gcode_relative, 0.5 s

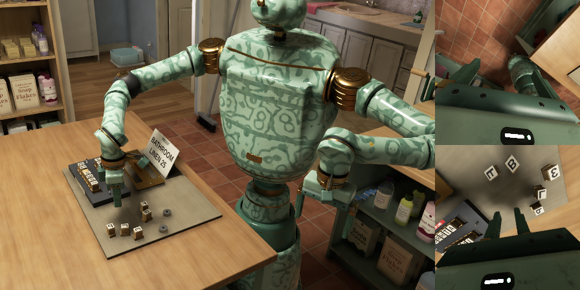R 540 -240 79, -1 0 -100, 67 74 -1, 29. L 396 322 182, 0 0 -100, 0 -100 0, 110. Base. Camera 1166 506 799, -73 -47 -49, -56 83 4

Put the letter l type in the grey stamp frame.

T1 G91 G1 X26.2 Y42.0 Z0.0 A0.3 B0.0 C55.6 S28.8
